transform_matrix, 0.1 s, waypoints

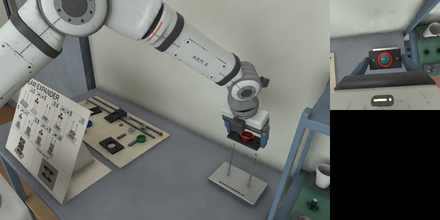R 689 -351 201, 42 -1 -91, -1 -100 0, 94. Base. Camera 93 -557 629, 65 57 -51, 66 -75 0
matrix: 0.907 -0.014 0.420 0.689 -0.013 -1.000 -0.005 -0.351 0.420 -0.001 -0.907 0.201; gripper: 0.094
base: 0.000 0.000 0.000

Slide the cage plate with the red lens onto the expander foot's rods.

matrix: 0.907 -0.014 0.421 0.691 -0.013 -1.000 -0.005 -0.353 0.421 -0.001 -0.907 0.178; gripper: 0.084
base: 0.000 0.000 -0.001
